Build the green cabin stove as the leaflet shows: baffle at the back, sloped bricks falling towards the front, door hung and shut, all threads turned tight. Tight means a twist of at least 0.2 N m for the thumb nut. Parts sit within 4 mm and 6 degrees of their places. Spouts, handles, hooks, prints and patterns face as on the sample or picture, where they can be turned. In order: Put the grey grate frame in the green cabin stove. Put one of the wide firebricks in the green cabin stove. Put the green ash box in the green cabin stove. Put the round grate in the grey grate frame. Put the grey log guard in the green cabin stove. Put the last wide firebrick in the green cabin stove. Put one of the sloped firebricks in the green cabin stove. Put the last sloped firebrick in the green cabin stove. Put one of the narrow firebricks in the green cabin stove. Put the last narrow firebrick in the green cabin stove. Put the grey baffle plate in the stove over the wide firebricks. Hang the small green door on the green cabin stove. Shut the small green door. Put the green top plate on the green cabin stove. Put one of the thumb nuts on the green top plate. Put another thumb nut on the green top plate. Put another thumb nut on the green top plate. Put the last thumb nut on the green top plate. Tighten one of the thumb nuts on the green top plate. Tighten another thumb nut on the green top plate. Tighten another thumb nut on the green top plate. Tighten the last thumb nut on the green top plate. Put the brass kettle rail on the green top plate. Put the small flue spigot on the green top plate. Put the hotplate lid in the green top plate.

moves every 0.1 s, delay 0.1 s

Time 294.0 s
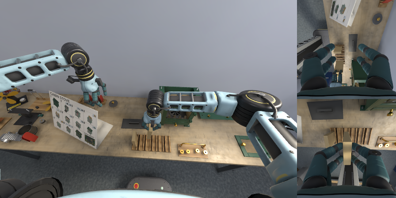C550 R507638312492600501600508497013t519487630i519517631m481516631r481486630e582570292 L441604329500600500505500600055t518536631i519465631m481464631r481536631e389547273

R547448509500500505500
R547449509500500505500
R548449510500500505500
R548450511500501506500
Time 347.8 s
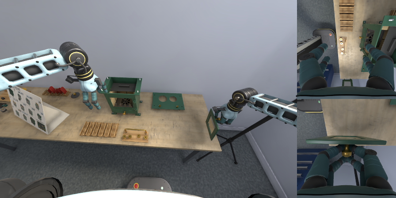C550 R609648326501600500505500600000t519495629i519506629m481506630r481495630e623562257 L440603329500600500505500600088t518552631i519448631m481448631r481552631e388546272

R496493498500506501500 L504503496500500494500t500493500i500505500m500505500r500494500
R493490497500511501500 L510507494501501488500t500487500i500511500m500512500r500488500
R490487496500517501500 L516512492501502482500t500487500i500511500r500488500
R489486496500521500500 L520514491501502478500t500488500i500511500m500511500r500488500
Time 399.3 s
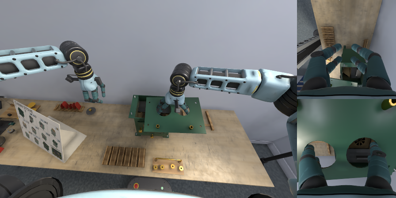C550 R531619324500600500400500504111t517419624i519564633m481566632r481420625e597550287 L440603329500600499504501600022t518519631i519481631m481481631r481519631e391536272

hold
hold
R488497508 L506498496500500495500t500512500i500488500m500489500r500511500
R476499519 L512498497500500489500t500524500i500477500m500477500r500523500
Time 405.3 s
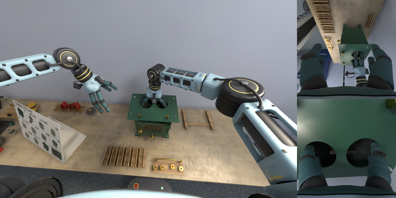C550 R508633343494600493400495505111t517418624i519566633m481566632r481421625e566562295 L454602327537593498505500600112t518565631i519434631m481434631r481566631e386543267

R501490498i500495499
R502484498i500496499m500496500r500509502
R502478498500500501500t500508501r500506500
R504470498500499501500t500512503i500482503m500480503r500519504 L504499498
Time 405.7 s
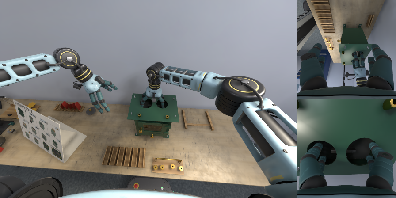C550 R508631344496600494400496505108t519436631i519561631m481561631r481437631e566561296 L454602327537593499505499600112t518565631i519434631m481434631r481566631e387543267

R510461497501494501500t500524503i500463502m500462502r500537503 L517499493500502501500
R518458493501489500500t500499499i500502499m500502499r500498499 L533499487500504503500
R527466491501483500500r500488497 L549499480501506505500e522484524
R534478489501479500500 L559499476501507506500e529480529
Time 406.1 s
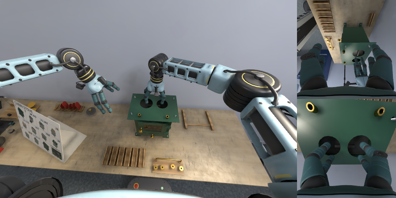C550 R511619343495600495400495499068t519454634i519539634m481538634r481461635e571555295 L459602326536593498507500600112t518565631i519434631m481434631r481566631e389542269

R537488488501477500500i500510498 L563499474501508506500e535478531
R537492487501477500500 L564499472501508505500
R536494487500477500500m500502500 L563499469501509505500
R535494487500477500500 L561499465501509505500
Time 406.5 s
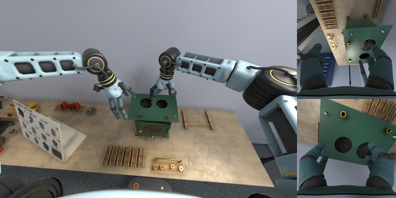C550 R522613340496600495404495473100t519442631i519558631m481558631r481442631e582552293 L478602318529596496516499599112t518565631i519434631m481434631r481566631e399534280

R535493488501477500500 L558500461501508505500
R535493488501477500500 L556502458501508505500
R535493487501476500500 L551510457502509506500e556486518
R535494487501476500500 L545522457502510506500e558491516
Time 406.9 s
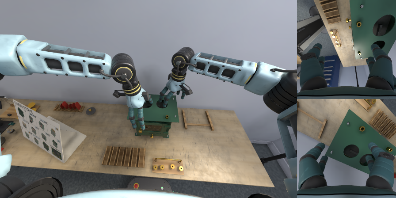C550 R534611336497600496415496448101t519441631i519559631m481559631r481441631e594551288 L499602306522598495526500597112t518565631i519434631m481434631r481566631e416528289

R535494487501477500500 L533537462503510506500
R534494488501477500500 L521550467503509506500
R534493488501477500500 L509559474503509505500
R533493489501477500500 L503563478502509505500
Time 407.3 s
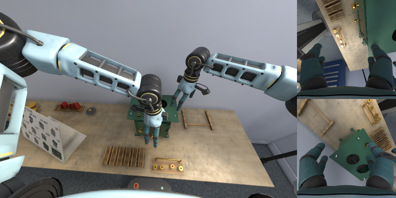C550 R546609332498600497433496426101t519441631i519559631m481559631r481441631e603550282 L511613293513599496537499593112t518565631i519434631m481434631r481566631e434527295

R534493488501477500500 L499565480502509505500
R534494488501477500500 L498565481503508505500
R534494488501476500500 L498563481503508504500
R534494488501477500500e519497476 L499559482503507504500
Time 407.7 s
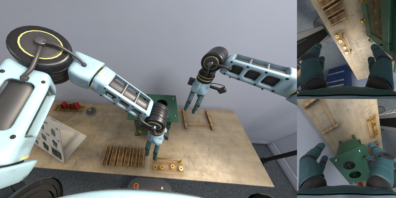C550 R558607329498600498456497410101t519441631i519559631m481559631r481441631e612550274 L512636286505600497546500589112t518565631i519434631m481434631r481566631e448535299

R532493488501477500500 L498550484503506504500
R530494488501479500500 L498539488502505503500
R525494490501482500500 L498523492
R519496492501486500500
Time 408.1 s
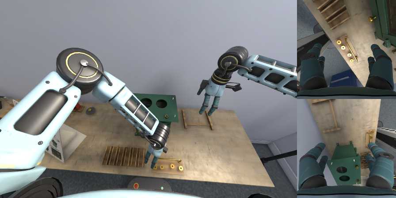C550 R570604325498600499483499402101t519441631i519559631m481559631r481441631e618549266 L512654281500600500553500585112t518565631i519434631m481434631r481566631e459546299

R511497495 Le499505501
hold
L499500499501500500500
hold
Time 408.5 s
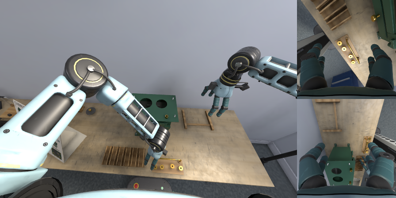C550 R575604324498600500495499400101t519441631i519559631m481559631r481441631e621550262 L511657281500600500554500584112t518565631i519434631m481434631r481566631e460548300

hold
R499499499 L499499499
hold
hold
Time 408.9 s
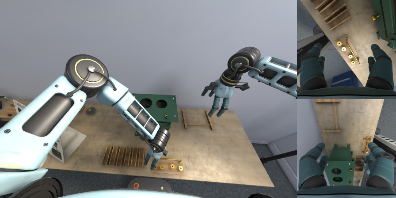C550 R575604324498600499495499400101t519441631i519559631m481559631r481441631e621550262 L512657281500600500554500584112t518565631i519434631m481434631r481566631e460549299

R498499499500499500500
hold
L498500500
L497500500
L497500500
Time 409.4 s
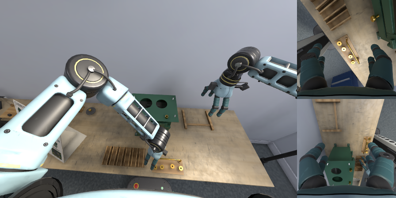C550 R575604324498600499496499400101t519441631i519559631m481559631r481441631e621550262 L512657281500600500554500584112t518565631i519434631m481434631r481566631e460548299

hold
hold
hold
B500499500
B498492500
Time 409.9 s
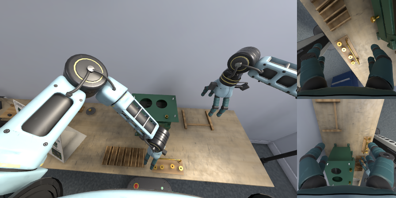C550 R575604324498600499496499400101t519441631i519559631m481559631r481441631e621550262 L511657281500600500554500584112t518565631i519434631m481434631r481566631e460548300

B494480499
B490468499
B488458499
B486452499
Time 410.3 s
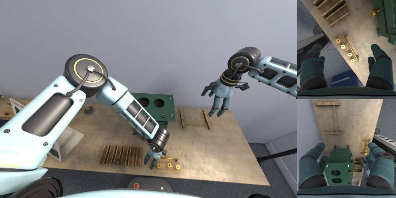C550 R576604323499600499496499400101t519441631i519559631m481559631r481441631e626550260 L512657280501600500554500584112t518565631i519434631m481434631r481566631e465548298

B485449498
B485450498
B487454499
B489461499
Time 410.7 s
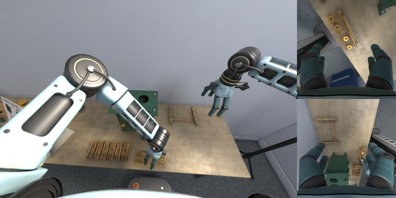C550 R575604324497600499496499400101t519441631i519559631m481559631r481441631e620550262 L511657281499600501554500584112t518565631i519434631m481434631r481566631e459548300

B491471499
L497500500 B494483500
hold
hold
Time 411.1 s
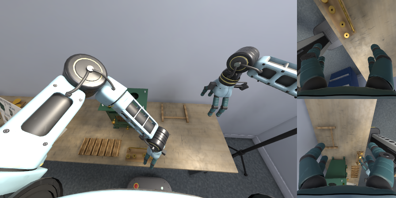C550 R574604324497600499496499400101t519441631i519559631m481559631r481441631e619550263 L510657281499600501554500584112t518565631i519434631m481434631r481566631e457548300

hold
hold
hold
hold
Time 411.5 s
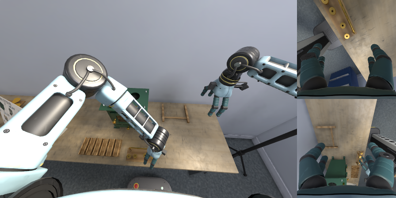C550 R575604324498600499496499400101t519441631i519559631m481559631r481441631e622550261 L511657281500600500554500584112t518565631i519434631m481434631r481566631e461548299

hold
hold
hold
hold
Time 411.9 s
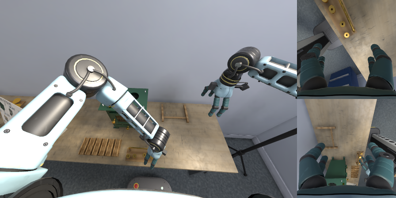C550 R575604324498600499496499400101t519441631i519559631m481559631r481441631e620550262 L511657281500600501554500584112t518565631i519434631m481434631r481566631e459548300

hold
hold
L501515499t500491500i500509500m500509500r500491500e498519502
Re499500502 L501531499t500487500i500512500m500512500r500487500e493541503
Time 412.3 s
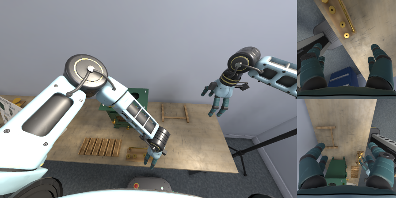C550 R575604324498600499496499400101t519441631i519559631m481559631r481441631e621550262 L511657281500600500554500584112t518565631i519434631m481434631r481566631e460548299

L501544499t500488500i500512500m500512500r500488500e490559501
L501549500t500488500i500511500m500511500r500489500e489561497
L500545499t500488500i500511500m500511500r500488500e492555493
L500537499t500488500i500511500m500511500r500488500e493543492
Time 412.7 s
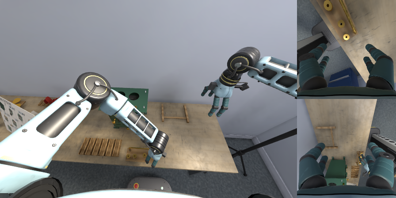C550 R575604324498600499496499400101t519441631i519559631m481559631r481441631e621550262 L512670281500600500554500584088t518551631i519447631m481447631r481553631e458565300

L499523498t500488500i500511500m500511500r500489500
Lt500488500i500511500m500511500r500489500
Lt500488500i500511500m500511500r500488500
Lt500488500i500512500m500511500r500488500
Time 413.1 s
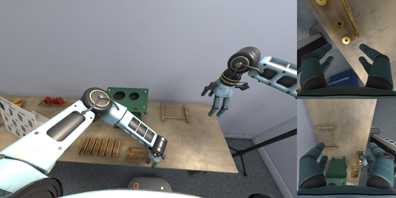C550 R575604324498600499496499400101t519441631i519559631m481559631r481441631e621550262 L512679281500600500554500584064t518538631i519458631m481458631r481541631e456576298

Lt500495500i500512500m500512500r500488500
Lt500495500i500511500m500511500r500495500
Li500506500m500506500r500494500
Li500504499m500503499r500496499
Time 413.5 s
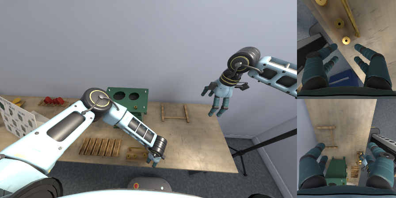C550 R575604324498600499496499400101t519441631i519559631m481559631r481441631e621550262 L512680281500600500554500584039t518526631i519471631m481470632r481528631e456576298

Lt500491498i500512497m500512497r500486497
Lt500499500i500501500m500502500r500498500
Lt500501500
hold
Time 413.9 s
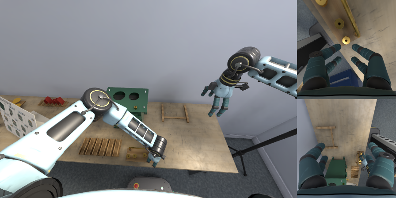C550 R575604324498600499496499400101t519441631i519559631m481559631r481441631e621550262 L512680281500600500554500584024t518520630i519480630m481479630r481520630e456576298

hold
Lm500499500
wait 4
R497500499
hold
hold
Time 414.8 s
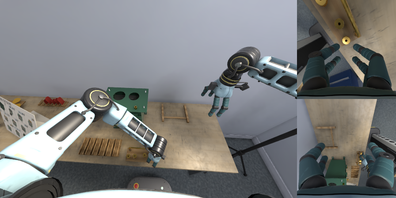C550 R575604324498600499496499400101t519441631i519559631m481559631r481441631e621550262 L512680281500600500554500584030t518523631i519477631m481477631r481523631e456576298

hold
hold
L499512500e495517495
L499523500e491531490
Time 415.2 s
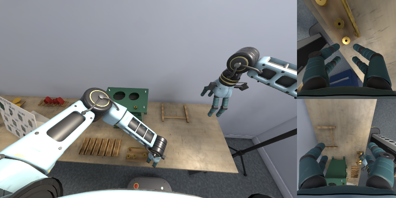C550 R575604324498600499496499400101t519441631i519559631m481559631r481441631e621550262 L512680281500600501554500584030t518523631i519477631m481477631r481523631e456576298

L499528500e490536487
L499524499500499500500
L499520499
L499516499
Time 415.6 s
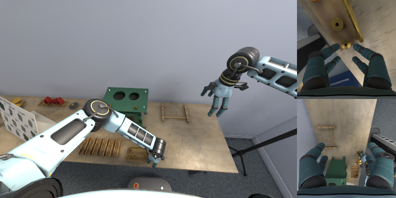C550 R575604324498600499496499400101t519441631i519559631m481559631r481441631e621550262 L512688281499600500554500584030t518523631i519477631m481477631r481523631e454586294

L499511499
hold
hold
hold
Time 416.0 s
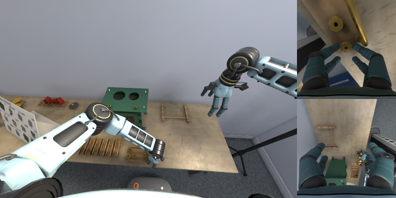C550 R575604324498600499496499400101t519441631i519559631m481559631r481441631e621550262 L512692281500600500553500585030t518523631i519477631m481477631r481523631e454589292

hold
Lt500496500i500506500m500505500r500495500
hold
Lt500496500m500505500r500495500
Lt500496500i500505500m500505500r500495500
Lt500496499i500508498m500508498r500492498
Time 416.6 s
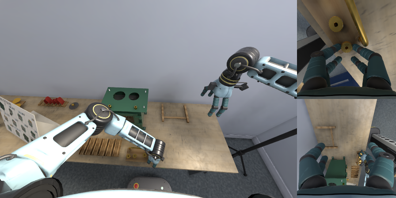C550 R575604324498600499496499400101t519441631i519559631m481559631r481441631e621550262 L512692281500600500553500585022t518520631i519481631m481481631r481519631e454589292

Lt500486494i500523489m500522490r500478490
Lt500478489i500534480m500531481r500469481
Lt500481491i500530484m500523487r500477487
L499497499t500484493i500526486m500513492r500487492
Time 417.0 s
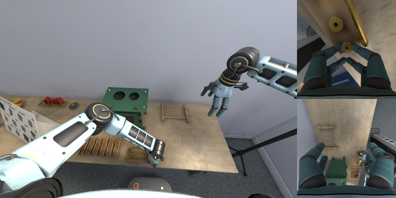C550 R575604324498600499496499400101t519441631i519559631m481559631r481441631e621550262 L512692281500600500553500585017t518517630i519484631m481495626r481505626e454589292

L499492499t500485494i500525487m500512494r500488494
L499484499t500486494i500525488m500511494r500489494
L499476499i500524488
L496467502m500511494r500489494
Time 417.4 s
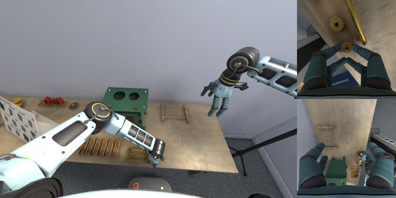C550 R575604324498600499496499400101t519441631i519559631m481559631r481441631e621550262 L512690281500600500553500585017t518517630i519484631m481494626r481505626e453588293

L490457507t501486495i500523489
L482450514
L474447521i500524488
L469446525e460456512
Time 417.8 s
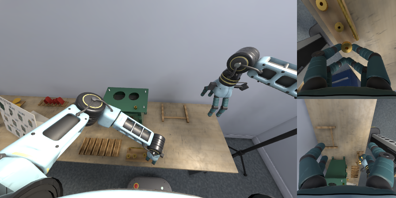C550 R575604324498600499496499400101t519441631i519559631m481559631r481441631e621550262 L510679283500600500553500585017t519517630i519484631m481494626r481505626e447579298

L466447527e458457507
L465447528i500523489m500510495r500490495e457458502
L465447528e456460497
L465447528e456462493
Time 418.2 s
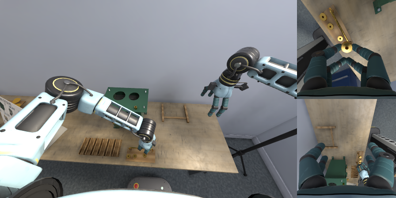C550 R575604324498600499496499400101t519441631i519559631m481559631r481441631e621550262 L499658292500600501553499585018t519518630i519484631m481494626r481506627e433565300

L465447528e457464488
L465447528e460467485
L465447528
L465448529
